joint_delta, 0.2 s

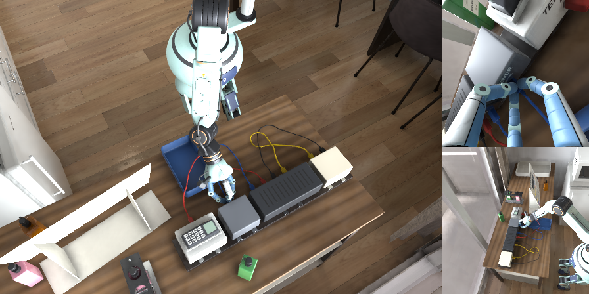R joints 32 42 102 -71 -23 -135, 570 -274 54, 65 -2 -76, -76 -3 -65, 4, tips 0 -5 140, 12 5 144, -12 4 144. Torso joints 280. Base. Camera 968 -532 1190, -44 26 -86, 50 87 0

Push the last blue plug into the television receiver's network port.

R502498505507497491499t500499500i501501500m499501500 B500500500
